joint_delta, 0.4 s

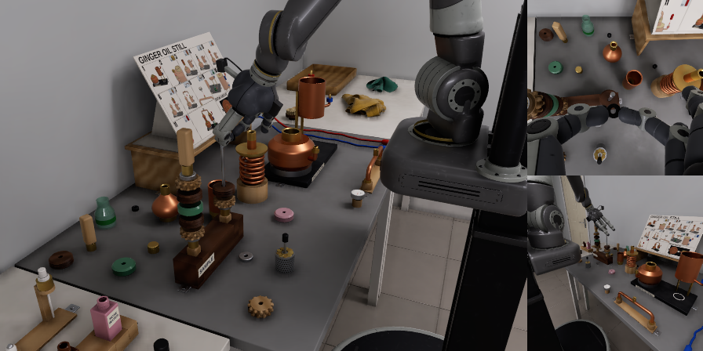R joints -31 5 7 132 140 -39 4, 493 181 1075, 50 -14 -86, -15 -99 8, 12, tips 0 -21 158, 30 101 173, 0 15 161, -30 102 173. Torso joints 803. Base. Camera 17 1076 1477, 36 -82 -44, -91 -41 0

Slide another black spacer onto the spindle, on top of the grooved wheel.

R509515494484497507486488t500502499i500505497m500496498r500505497 B500500500
